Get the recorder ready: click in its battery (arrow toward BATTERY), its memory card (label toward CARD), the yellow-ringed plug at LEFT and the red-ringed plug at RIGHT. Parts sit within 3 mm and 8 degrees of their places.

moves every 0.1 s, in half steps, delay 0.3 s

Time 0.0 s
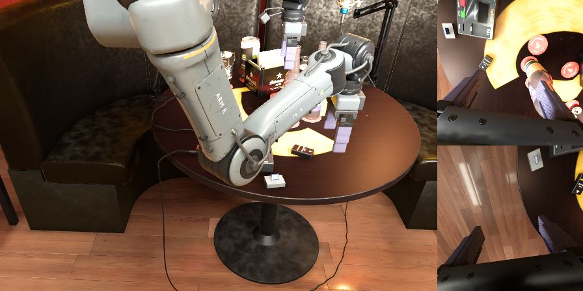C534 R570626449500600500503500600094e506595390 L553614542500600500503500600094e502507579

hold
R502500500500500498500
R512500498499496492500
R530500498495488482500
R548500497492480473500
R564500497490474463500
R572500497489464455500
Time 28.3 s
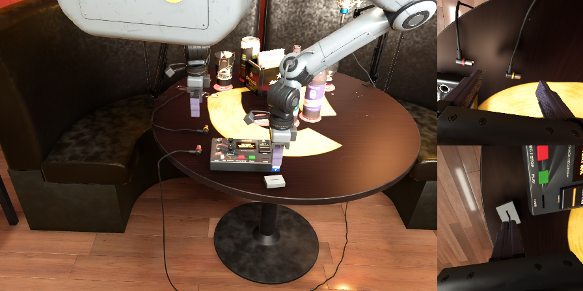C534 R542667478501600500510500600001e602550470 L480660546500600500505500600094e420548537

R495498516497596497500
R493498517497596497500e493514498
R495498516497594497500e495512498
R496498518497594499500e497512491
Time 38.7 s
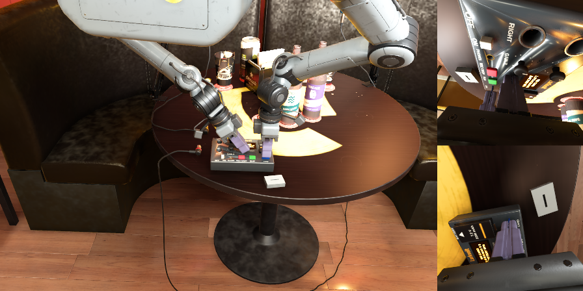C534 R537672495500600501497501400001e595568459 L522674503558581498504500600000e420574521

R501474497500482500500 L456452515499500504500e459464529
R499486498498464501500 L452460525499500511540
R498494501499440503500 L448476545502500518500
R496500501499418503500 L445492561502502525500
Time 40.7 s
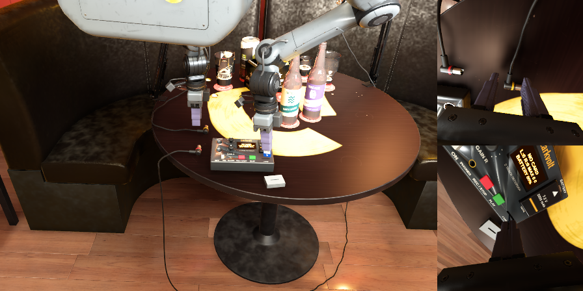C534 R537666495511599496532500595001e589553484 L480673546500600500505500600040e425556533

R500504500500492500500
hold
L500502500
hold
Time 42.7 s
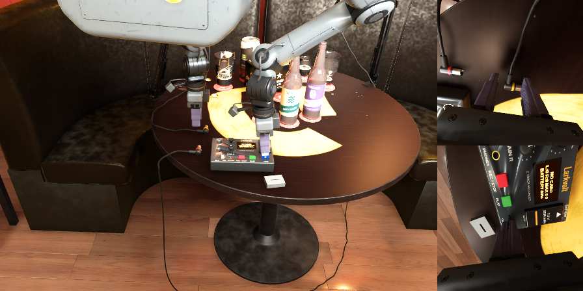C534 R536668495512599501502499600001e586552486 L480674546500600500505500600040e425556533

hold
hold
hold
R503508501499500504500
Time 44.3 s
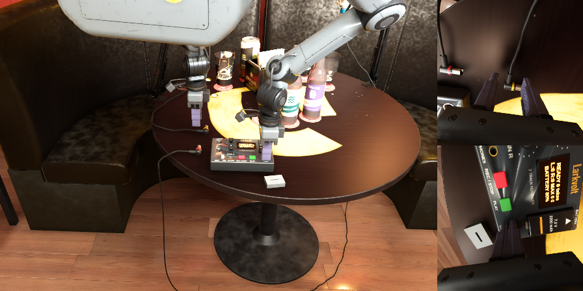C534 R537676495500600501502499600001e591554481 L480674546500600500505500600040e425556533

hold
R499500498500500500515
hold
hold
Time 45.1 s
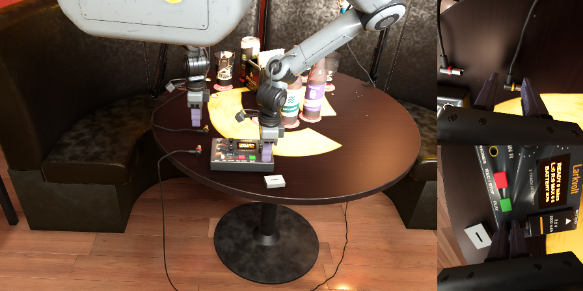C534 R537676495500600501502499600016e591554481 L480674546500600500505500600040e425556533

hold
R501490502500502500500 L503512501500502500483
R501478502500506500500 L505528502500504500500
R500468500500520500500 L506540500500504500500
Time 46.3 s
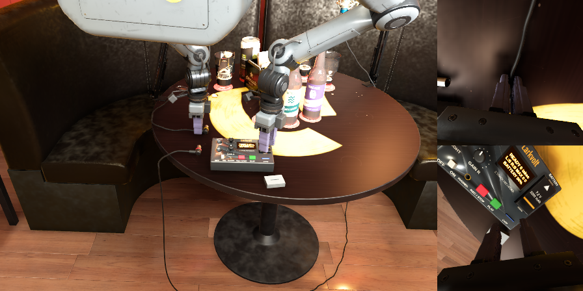C534 R537664495500600501559499581034e596552476 L481684546500600500508500600010e432562528

hold
R491496505499510504500 L499494498
R478492516498522511500 L501484496498498501500
R462486530497540522500 L503470490492490496500
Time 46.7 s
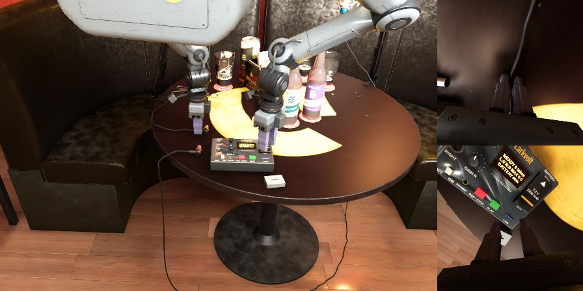C534 R537664495500600501564499577034e597552475 L481684546500600500508500600010e432562528

R447478542496558531500 L502460482484480491500
R437474549496568537500e509506482 L504458467471468484500
R430472556495574540500 L508456455461456479500
R429470558495576542500 L510456448456448475500
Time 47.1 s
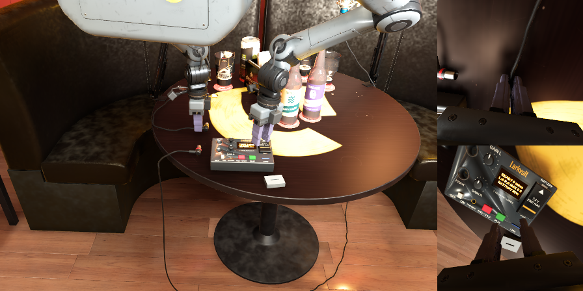C534 R531661500488599501580509560034e597553474 L482680544502600496503504600010e429560530

R431470558495576542500 L510458444451442474500
R433470557495574540500 L512458443450440473500e412522477
R435470558497574539500 L513458447450442473500
R439478550497566535500 L512460454456448475500
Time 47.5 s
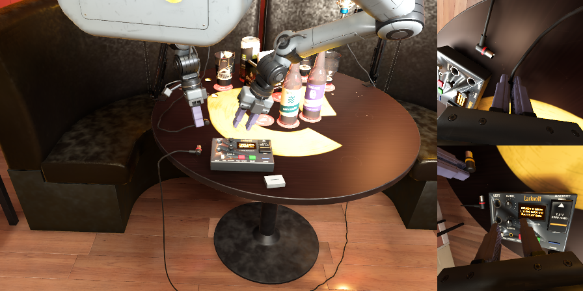C534 R516655512462592512592538508034e599556469 L483670535524593472472534590010e414560531

R445488536497552528500 L509464459461454478500
R453500518500532517500 L507474472471466483500
R461510503501516508500 L505484484482478489500
R476512498 L504492492490490495500
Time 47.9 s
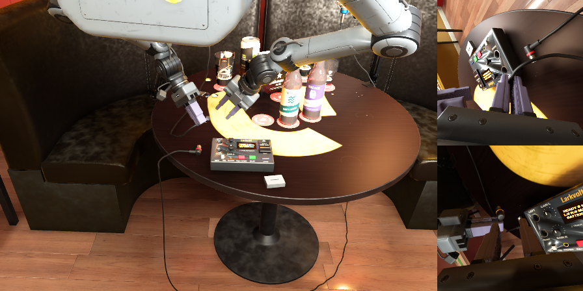C534 R502650524449580532570560462034e597564463 L486661523555573459450568554010e396566524

R486510496 L501498496497496499500
R493506498500500500500
R497502497 L500500500
hold
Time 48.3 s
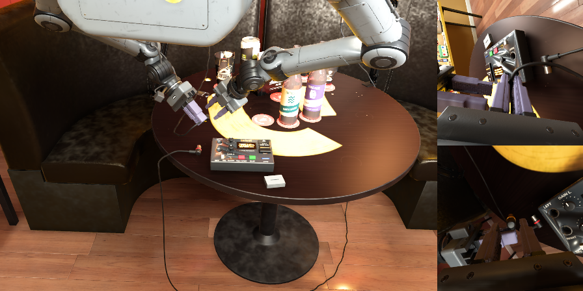C534 R494651525448577538562564455034e592570462 L487658520565564459449577538010e388569518

hold
hold
hold
hold
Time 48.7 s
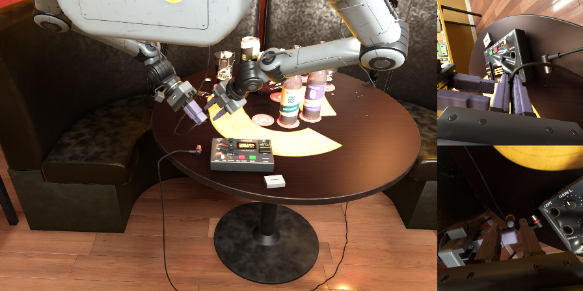C534 R494652524448577538561564454034e591571462 L487658520565564460449577538010e387569518

R498506505500500500494
R492514509
R486522513
R482526517
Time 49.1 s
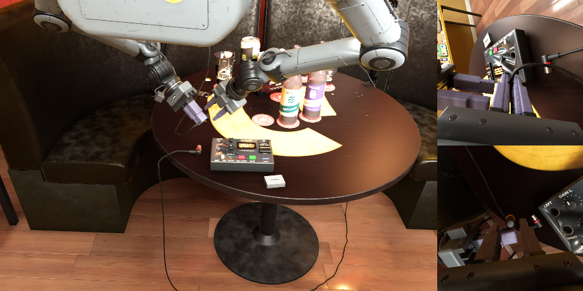C534 R494652525448577538562564455034e591571462 L487658520565564460449577538010e387569518

R486522513
R490516508
hold
hold
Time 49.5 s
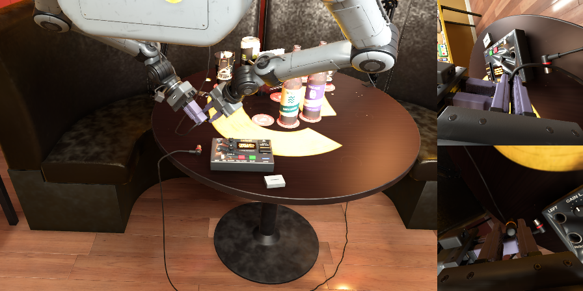C534 R491657528448576538562564455028e587573464 L487658520565564460448577538010e387569518

R500500500500500500472
hold
hold
hold
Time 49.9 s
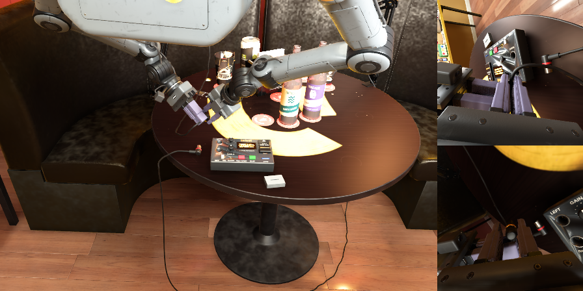C534 R490658528448576538562564455021e585574465 L487658520565564460449577538010e387569518

hold
hold
L500500500500500500514
hold
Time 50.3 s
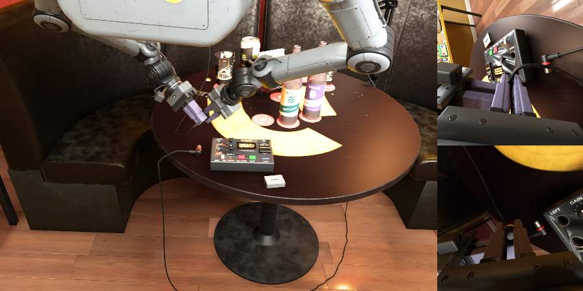C534 R490658528448577538562564455017e585574465 L487658520565564460448577538010e387569518

hold
hold
hold
hold
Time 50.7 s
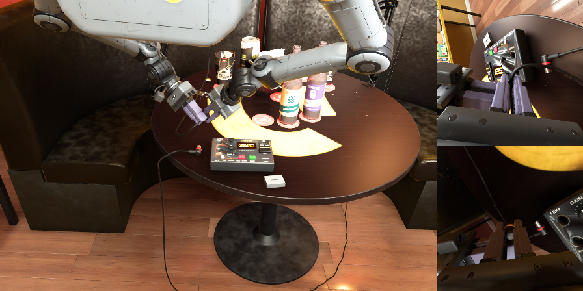C534 R490658528448576538562564455017e585574465 L487658520565564460448577538010e387569518

L496498499
L489492499
L479488501503504501500
R501500497497502499500 L468484500506510504500
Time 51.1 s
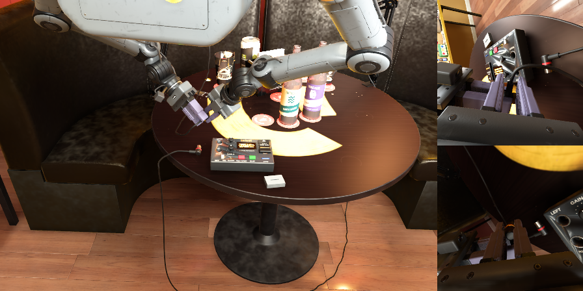C534 R490658528448576538561564455017e585574465 L487658520565564460449577538024e387569518

R507504496492510496500e499498504 L463490498515520507526
R512506492485524493500e496500506 L461502492525532512500
R519510487475538488500e487508505 L466512486533542516500
R525514481463550483500 L470518487538548519500
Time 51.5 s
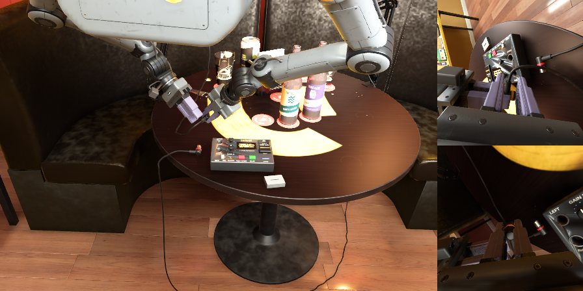C534 R490658528450577538561563452017e585574465 L481655520562567459449574544024e384567519

R528516476457556479500 L472522486541552520500
R530516475456560477500 L473522488541552520500e536480530
R530516475457560479500 L471520489541552522500
R527514474459558480500 L471518491541552522500
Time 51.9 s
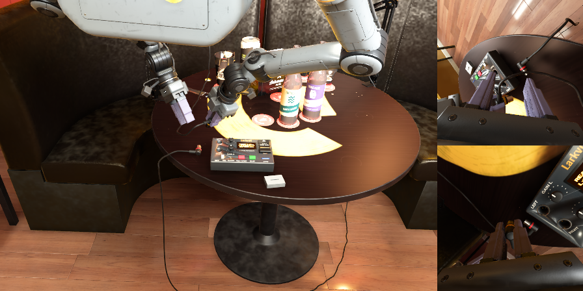C534 R495661525470590532546543423017e582576466 L474658518539584462461552576050e385562524

R523516475464550481500 L476518491539550521500
R514520480472536486500 L478516493536546517500
R508518487482522491500 L484512495530538515500
R504514494 L488508496520524510500
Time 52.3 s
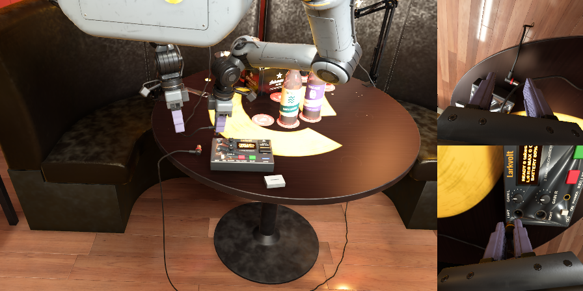C534 R501664519494599511510511401017e569583469 L468662515513597481492520598050e393558529

R502510499497502499500 L493504498510514505500
hold
hold
hold
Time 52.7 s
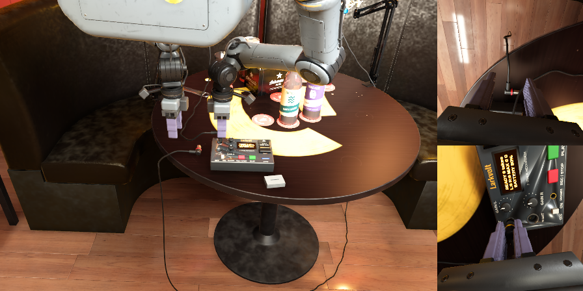C534 R503668517500600500497500400017e560585472 L464665514501600499515501599050e400559531

R501500502
hold
R501502502501500502500
R500506500
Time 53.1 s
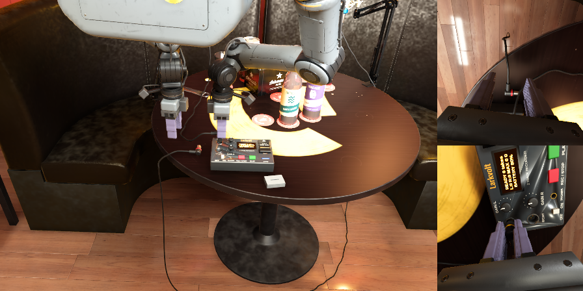C534 R502668517500600500497500400017e560585472 L464665514500600500517500599050e401559531

R499506498
R498504501
R498504501
R498504501
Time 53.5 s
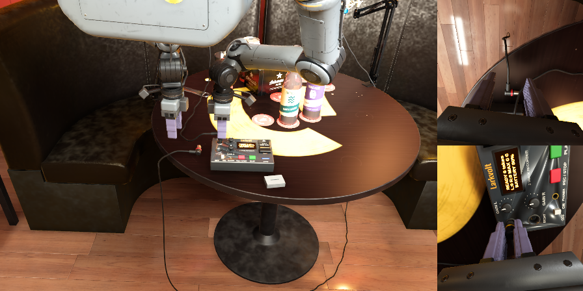C534 R503669517500600500497500400017e560585472 L464665514500600499516500599050e401559531

R499506498
R500510500
hold
hold
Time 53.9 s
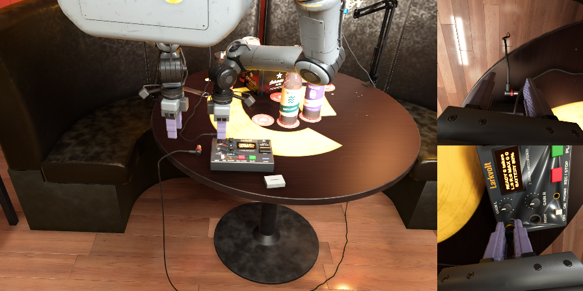C534 R502670517500600500497500400017e560585472 L464665514500600499516500599050e401559531

R499502498
R499496498
hold
L500500500
